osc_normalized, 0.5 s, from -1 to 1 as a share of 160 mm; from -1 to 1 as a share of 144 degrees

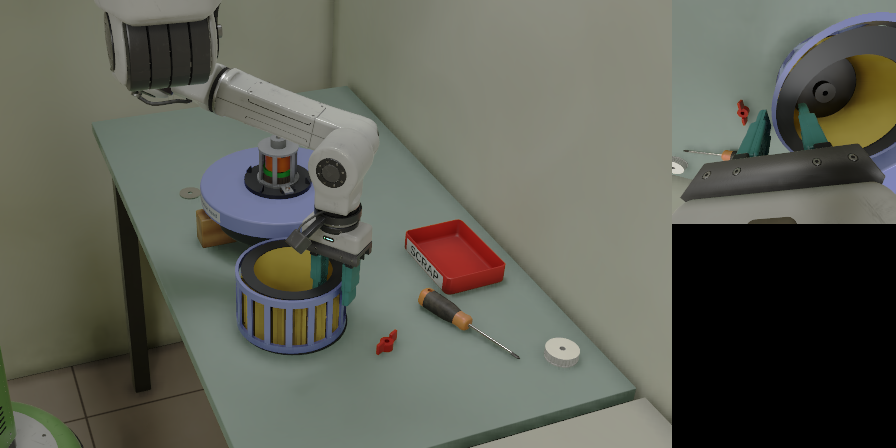R 492 218 89, 0 0 -100, -97 26 0, 40. Base. Camera 760 -981 998, -18 82 -54, 97 24 3

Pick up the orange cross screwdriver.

[0.267, 0.112, 0.278, 0.000, -0.001, 0.117, -0.01, 0.000, 0.000, 0.000]
